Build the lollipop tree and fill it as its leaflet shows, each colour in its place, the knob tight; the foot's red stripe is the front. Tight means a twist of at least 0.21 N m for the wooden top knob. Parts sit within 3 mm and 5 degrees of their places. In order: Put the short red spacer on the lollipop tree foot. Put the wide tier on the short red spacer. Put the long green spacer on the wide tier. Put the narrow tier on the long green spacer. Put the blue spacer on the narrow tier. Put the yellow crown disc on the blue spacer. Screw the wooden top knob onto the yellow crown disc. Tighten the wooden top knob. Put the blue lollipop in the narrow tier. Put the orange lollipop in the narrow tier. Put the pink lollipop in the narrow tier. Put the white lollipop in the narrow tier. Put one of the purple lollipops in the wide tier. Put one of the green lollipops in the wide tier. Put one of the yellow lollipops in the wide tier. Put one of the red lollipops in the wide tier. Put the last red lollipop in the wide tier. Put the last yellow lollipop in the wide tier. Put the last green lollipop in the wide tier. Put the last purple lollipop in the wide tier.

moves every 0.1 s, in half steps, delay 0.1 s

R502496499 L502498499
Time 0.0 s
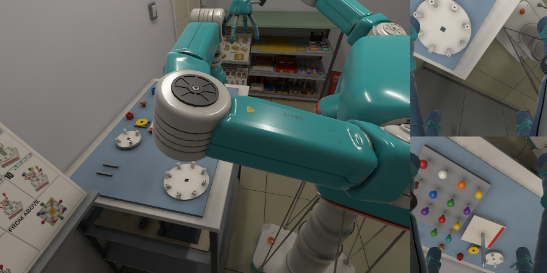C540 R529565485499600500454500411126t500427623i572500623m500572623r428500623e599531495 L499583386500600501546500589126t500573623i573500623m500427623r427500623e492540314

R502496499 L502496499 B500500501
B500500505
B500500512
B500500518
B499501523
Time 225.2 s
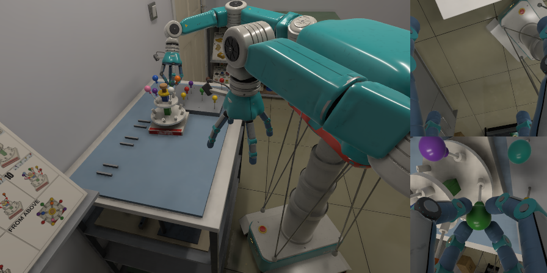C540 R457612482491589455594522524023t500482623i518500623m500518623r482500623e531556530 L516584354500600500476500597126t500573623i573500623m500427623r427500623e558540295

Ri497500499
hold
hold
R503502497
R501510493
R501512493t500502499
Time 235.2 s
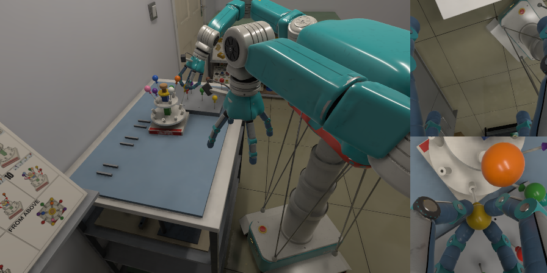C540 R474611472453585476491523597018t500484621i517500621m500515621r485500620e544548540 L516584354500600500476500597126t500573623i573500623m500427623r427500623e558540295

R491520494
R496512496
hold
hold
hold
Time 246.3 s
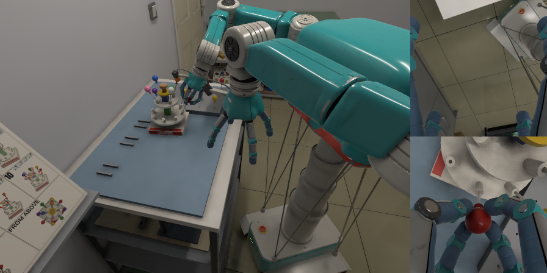C540 R477617453459591506543513589020t500483622i517500622m500516622r483500622e521552517 L516584354500600500476500597126t500573623i573500623m500427623r427500623e558540295

Rt500497500i502500500m500503500r497500500
Rt500496499i503500499m500504499r496500499
Rt500492500i509500500m500508500r492500500
Rt500492500i510500500m500509500r491500500
Rm500508501
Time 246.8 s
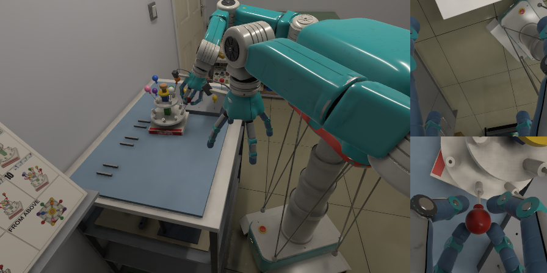C540 R477616453459591506543513589031t500477623i521500622m500521622r478500622e521552517 L516584354500600500476500597126t500573623i573500623m500427623r427500623e558540295

Rr495500501
Rt500498501
Rt500499500
Rt500499500
R506486500
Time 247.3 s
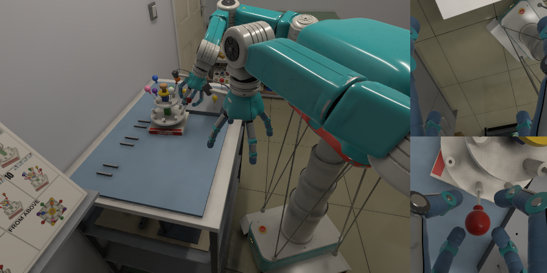C540 R477616453459591506543513589045t500471623i529500623m500529623r471500623e521552517 L516584354500600500476500597126t500573623i573500623m500427623r427500623e558540295

R516466498
R521444501499504499500
R521430510493508496500
R524436529487514493500
R532460556484520490500
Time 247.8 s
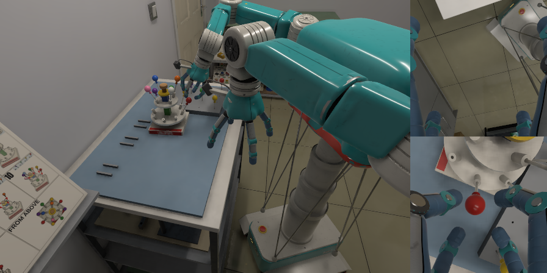C540 R480606454461592505546515588045t500470623i529500623m500529623r471500623e523547520 L516584354500600500476500597126t500573623i573500623m500427623r427500623e558540295

R540482576483522489500
R545492586483524489500
R546494590483524489500
R549496593481522487500
R548498594481522487500
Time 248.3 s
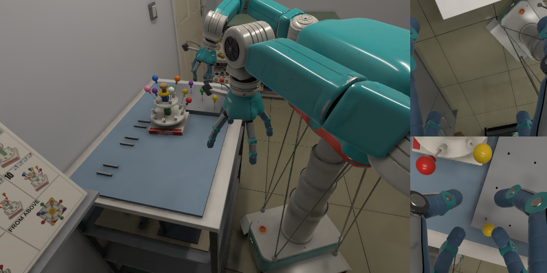C540 R492601476471596496566523571045t500470623i529500623m500529623r471500623e549542541 L516584354500600500476500597126t500573623i573500623m500427623r427500623e558540295

R548500594483522489500
R548506591483522489500
R548516589481524487500
R545528589481524487500
R542542583483522489500e568492505
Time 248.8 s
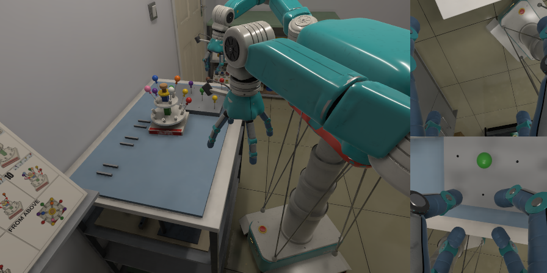C540 R504604499479597486581526553045t500470623i529500623m500529623r471500623e573536548 L516584354500600500476500597126t500573623i573500623m500427623r427500623e558540295

R541552579484522487500
R538558573483522489500
R532560559486518492500
R520558539490514493500
R509552517494508494500
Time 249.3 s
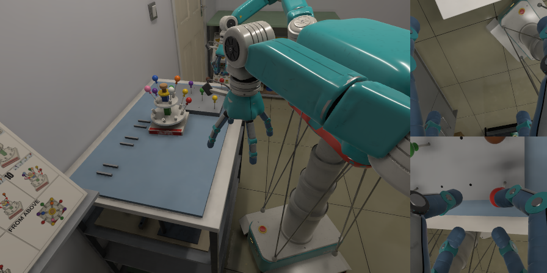C540 R515619519484595474592524531045t500470623i529500623m500529623r471500623e586534548 L516584354500600500476500597126t500573623i573500623m500427623r427500623e558540295

R500542500
R499528493
hold
hold
hold
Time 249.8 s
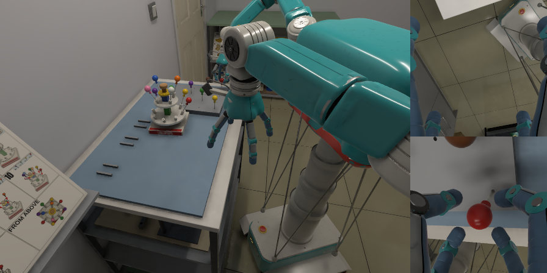C540 R515629520486595472594522527045t500470623i529500623m500529623r471500623e581536549 L516584354500600500476500597126t500573623i573500623m500427623r427500623e558540295

hold
hold
R500496500
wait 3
R500498500
hold
hold
R501496501
